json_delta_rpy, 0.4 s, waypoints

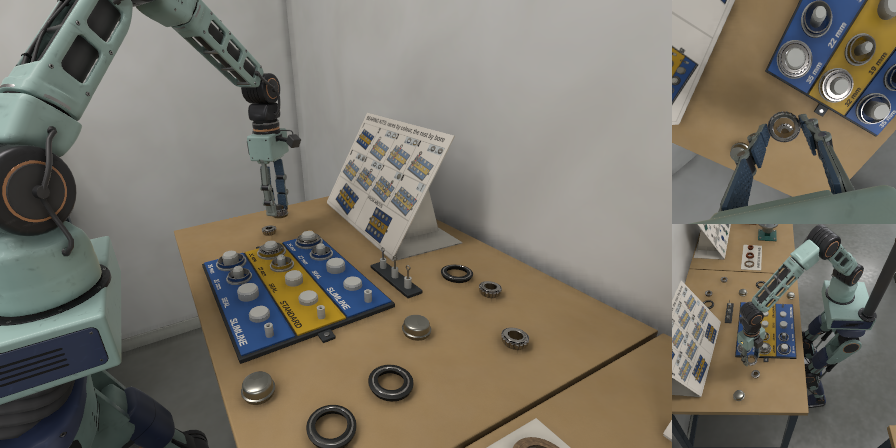R 463 340 81, 1 1 -100, -71 -70 -1, 53. Base. Camera 188 -591 435, 39 83 -40, 89 -45 -6

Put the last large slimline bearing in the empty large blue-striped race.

{"arm": {"position": {"x": -131.1, "y": -90.1, "z": -1.6}, "rotation": {"roll": -0.5, "pitch": 0.5, "yaw": 0.0}, "grip": 0.31}, "base": {"forward": 0.1, "left": 0.0, "turn_left": 0.0}}
